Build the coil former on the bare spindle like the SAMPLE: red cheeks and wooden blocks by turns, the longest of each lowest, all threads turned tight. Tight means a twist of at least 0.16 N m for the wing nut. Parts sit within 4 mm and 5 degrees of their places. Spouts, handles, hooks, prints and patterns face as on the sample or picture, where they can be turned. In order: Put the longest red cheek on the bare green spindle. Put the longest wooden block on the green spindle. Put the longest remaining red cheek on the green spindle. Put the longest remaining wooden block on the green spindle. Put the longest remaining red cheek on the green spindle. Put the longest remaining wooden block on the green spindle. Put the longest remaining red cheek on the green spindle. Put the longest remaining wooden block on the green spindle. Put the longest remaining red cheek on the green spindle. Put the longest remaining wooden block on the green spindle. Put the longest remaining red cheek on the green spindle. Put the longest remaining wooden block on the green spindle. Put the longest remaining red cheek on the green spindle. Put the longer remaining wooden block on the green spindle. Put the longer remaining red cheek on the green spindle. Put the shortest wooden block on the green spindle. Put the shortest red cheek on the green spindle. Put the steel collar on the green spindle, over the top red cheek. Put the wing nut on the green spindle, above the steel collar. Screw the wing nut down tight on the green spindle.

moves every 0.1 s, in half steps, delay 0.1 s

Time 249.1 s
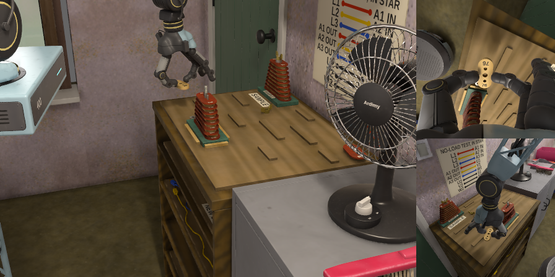C525 R475633644508600505582491556023t500475658i530603673m500521660r470601673e417475593

R538426415498516501500
R538432413498516501500
R541438409498518500500e497452446
R541450403498518500500e500460451
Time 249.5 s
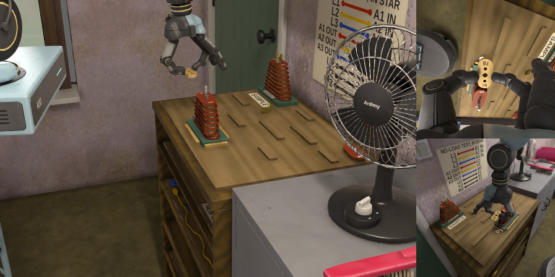C525 R484617624508600504589491544023t500475658i530603673m500521660r470601673e417460577

R544466400498518500500e507468454
R543488402498518501500e519482466
R538512413500516502500e528496478
R529526433498512500500e531504491
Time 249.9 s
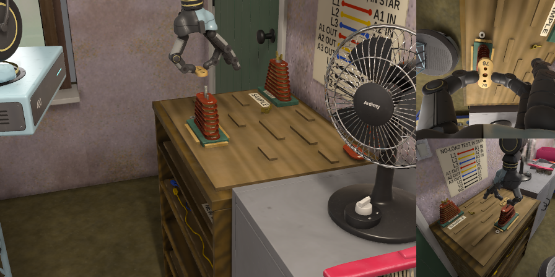C525 R491613607508600503594491534023t500475658i530603673m500521660r470601673e419455570

R518528459498508500500e525510500
R509520480e515508506
hold
hold
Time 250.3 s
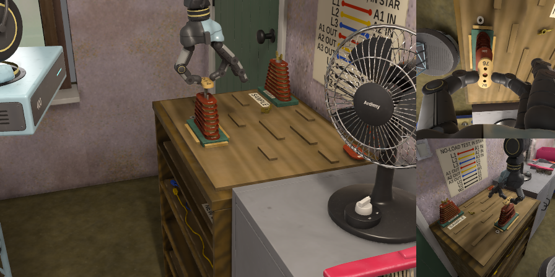C525 R495618599508600502595492530023t500475658i530603673m500521660r470601673e424457570

hold
hold
R500502500499502506500
R500502500497502512500
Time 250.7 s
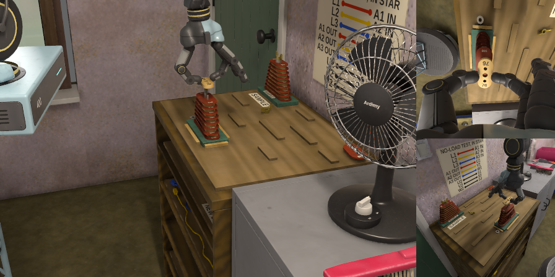C525 R495618599508600502595492530023t500475658i530603673m500521660r470601673e424457570

R502506500500500510500
R500510500
R498510500
R498510500
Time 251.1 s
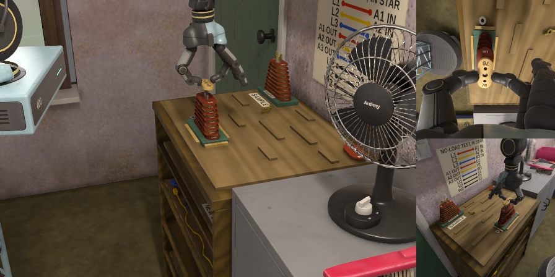C525 R495620599503600501596497529023t500475658i530603673m500521660r470601673e428458570

R500512500
R502512499
R500512500
R500512500
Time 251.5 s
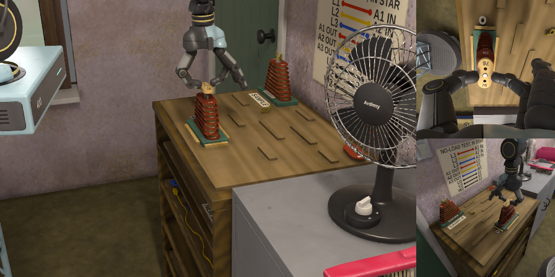C525 R495622599503600501595497530023t500475658i530603673m500521660r470601673e429459571

R500512500
R500512498
R500512500
R500512500
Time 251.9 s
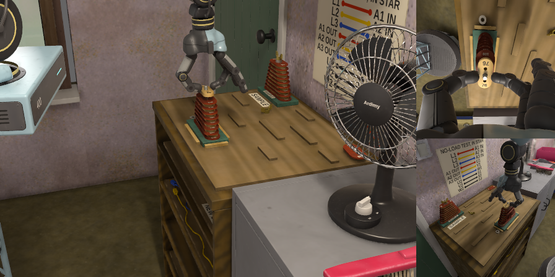C525 R495625599503600501595497530023t500475658i530603673m500521660r470601673e430461572

R500510500
R500510498
R500512498
R500510500
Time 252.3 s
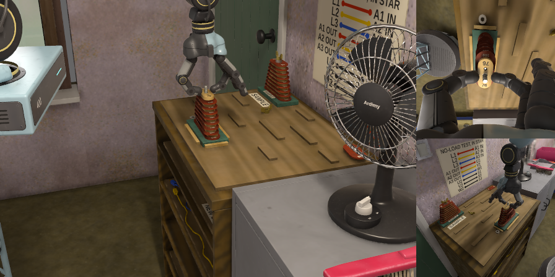C525 R495627599503600501596497529023t500475658i530603673m500521660r470601673e432462573

hold
hold
hold
Ri500499500m500496499r500499500
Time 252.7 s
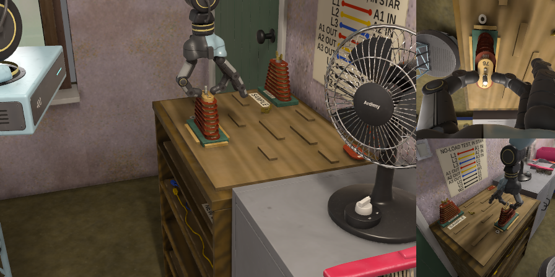C525 R495628599503600501596497529023t500475658i530603673m500521660r470601673e432463573

Rt500501500m500498500
Rt500499500i500501500m500501500r500501500
Ri500501500r500501500
Rt500498500
Rt500498500m500502500
Rt500497500i500507496m500504500r500508496
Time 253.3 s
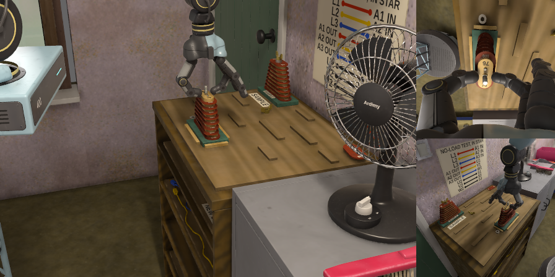C525 R495628599503600501596497529026t500473658i530603673m500522660r470601673e432463573

Rt500496500i500513491m500506500r500515491
Ri500513491r500516489
Ri500511492r500513490
Ri500510492r500510492
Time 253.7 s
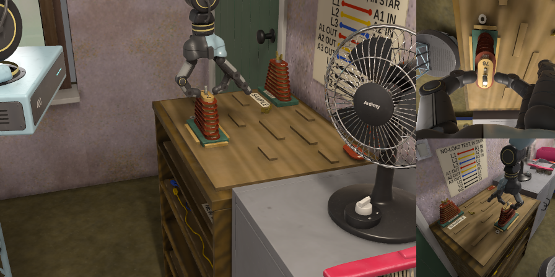C525 R495628599503600501596497529034t500470658i530617664m500528660r470617663e432463573

Ri500507494
Ri500504496r500504497
R498496500i500504496
R500490500i500505496
R500482500i500503497
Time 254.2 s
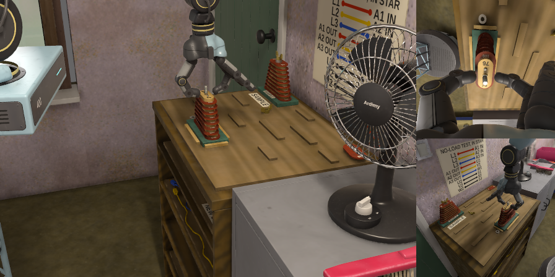C525 R495627599503600501596497530036t500469658i530621660m500528660r470625657e432462573

R500476498i500504496
R499478498i500501499
R500482500i500501499
hold
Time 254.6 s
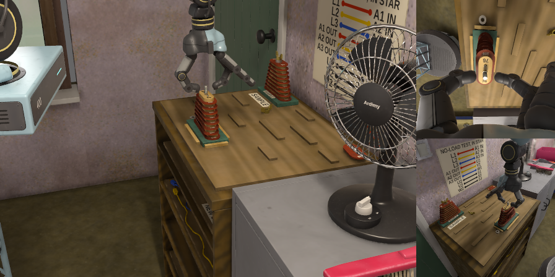C525 R495623599503600501596497530036t500469658i530625657m500528660r470624657e430460571

R502496500
hold
hold
hold
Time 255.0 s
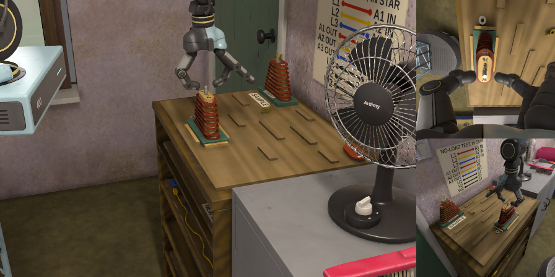C525 R495622599503600501596497529036t500469658i530624657m500528660r470624657e429460571

Rt500494506i500496503m500506506r500496503
Rt500479516i500486511m500524517r500487510
Rt500459520i500475517m500546519r500476516
Rt500450513i500472517m500551511r500473516
Rt500459503i500478511m500533502r500478511
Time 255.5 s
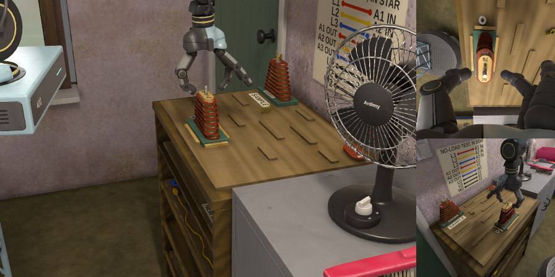C525 R495622599503600501596497529079t500451673i530612667m500552677r470612667e429460571

Rt500476498m500514499
Rt500488497m500508498r500495502
Ri500499501m500506499
Rt500500499i500497500m500500499r500497500
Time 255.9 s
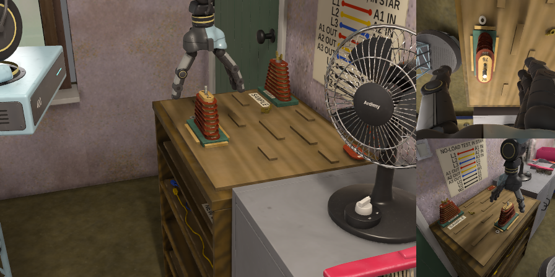C525 R495622599503600501596497530152t500409676i530591677m500588678r470591678e429460571

R502490499t500505500i500494501m500494500r500494501
R510478494t500508500i500491500m500490500r500491500
R534466486t500510500i500490500m500490500r500490500
R562462474t500510500i500490500m500490500r500490500
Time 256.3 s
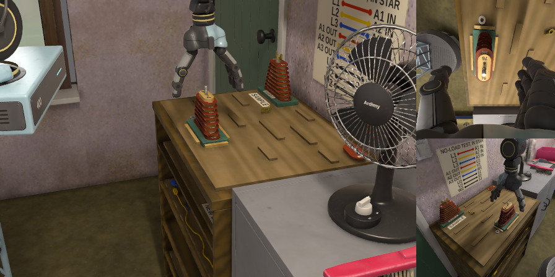C525 R496621599503600501595497530146t500413676i530584678m500583678r470584678e429459570

R587476464t500509500i500490500m500490500r500490500
R601496457500500502500t500507500i500489500m500489500r500490500e555526493
R606516456t500506500i500489500m500489500r500489500e568540501
R606530456t500506499i500489500m500489500r500489500e577546499
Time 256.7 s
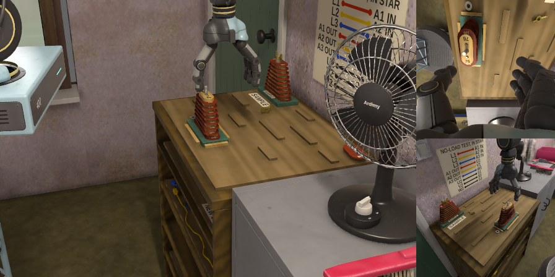C525 R511616592502600501595498530122t500424677i530571678m500570678r470571678e436460567

R603538458t500507499i500489500m500489500r500489500e580548493
R601542457t500508499i500489500m500489500r500489500
R601542459t500509500i500488500m500489500r500488500
R601542457t500510500i500488500m500489500r500488500
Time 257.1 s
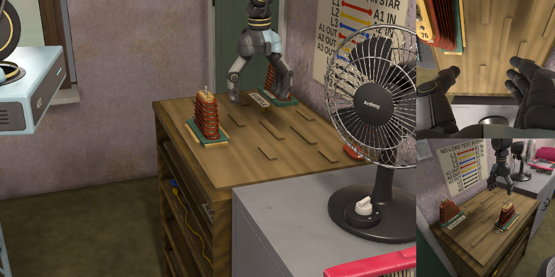C525 R533623584501600501595499530101t500432676i530558678m500556678r470558678e452471566

R601542457t500510500i500488500m500489500r500488500
R601542457t500510500i500495500m500495500r500495500
R601542459t500510500i500495500m500496500r500495500
R601542459500500500500t500510500
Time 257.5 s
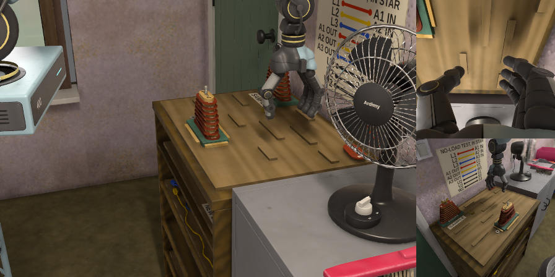C525 R554632575501600501595499530079t500442676i530545678m500544678r470545678e468484562

R601542459t500511500e567580480
R601542459t500505499i500496499m500495499r500496499
R594540462t500501500i500499500m500499500r500499500
R583534463t500502500
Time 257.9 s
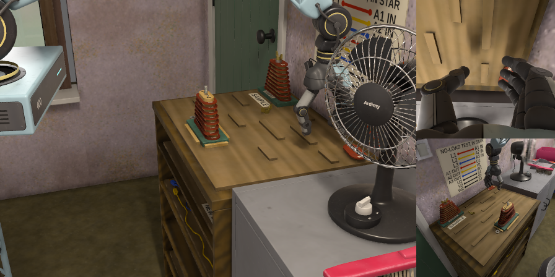C525 R574641567500600500595500530066t500453676i530542678m500542678r470542678e483500557

R562526474t500505500i500499500m500499500r500498500
R539518485t500514498i500494499m500494499r500493499
R518508494t500502500i500501500m500501500r500501500
hold
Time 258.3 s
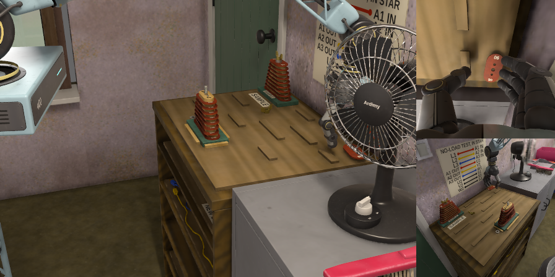C525 R588646561500600501595500530059t500457676i530540678m500540678r470539678e491513552

R502498500
hold
hold
R502502500t500499500
R503506503
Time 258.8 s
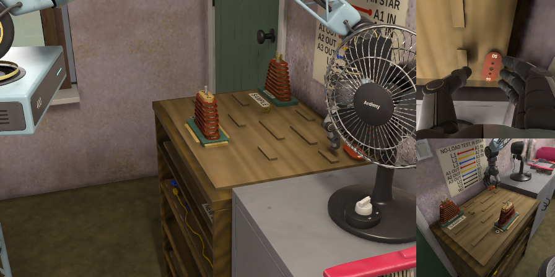C525 R589647561501600501595499530062t500457676i530542678m500542678r470542678e492513552

R505512503
R506514501
R504516499
R504516501
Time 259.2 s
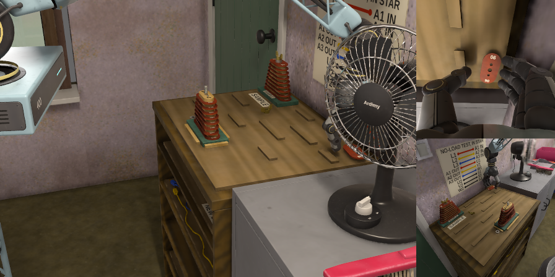C525 R590649561501600501595499530063t500456676i530542678m500542678r470542678e493515552

R504514501
R504510501
R502506500
hold
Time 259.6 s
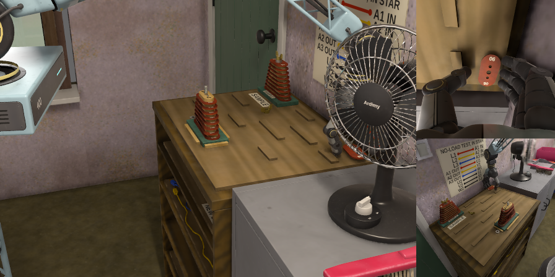C525 R591652562501600501595499530063t500456676i530542678m500542678r470542678e494518552

R500502500
Rt500501500i500499500m500498500r500499500
Rt500505500i500495500m500495500r500495500
Rm500495500
R502500500i500495500m500496500r500495500
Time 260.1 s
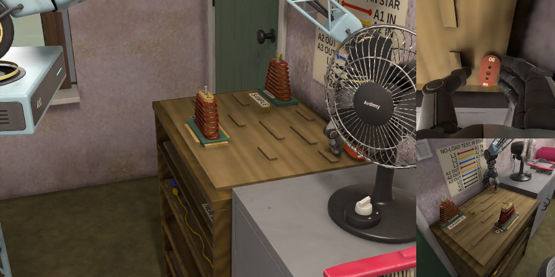C525 R591652562501600501595499530060t500457676i530541678m500540678r470541678e494519552

Rt500503500i500498500r500498500
R500500498t500501500
Rt500501500i500499500m500499500r500499500
R500500500
